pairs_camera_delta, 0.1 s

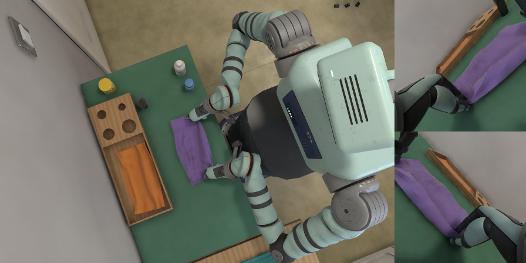R -6 -46 1162, -9 15 99, -94 31 -13, 0, tips 12 27 106, 14 41 105, 6 37 63. L 52 148 1141, -8 14 99, 94 -31 12, 0, tips 12 -30 106, 14 -44 106, 5 -37 62. Base. Camera 1165, 0 -11 -99

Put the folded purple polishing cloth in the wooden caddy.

R: position x=-2 y=+1 z=+0 rotation rx=-0.1 ry=-0.2 rz=+0.1 grip=+1 thumb thumb_x=+1 thumb_y=+10 thumb_z=-1 index index_x=+1 index_y=-3 index_z=-1 middle middle_x=+0 middle_y=+0 middle_z=+0 | L: position x=-1 y=+0 z=-1 grip=+1 thumb thumb_x=+1 thumb_y=-16 thumb_z=-6 index index_x=+2 index_y=+15 index_z=-6 middle middle_x=+0 middle_y=+0 middle_z=-2 | base forward=+0 left=+0 turn_left=+0.0
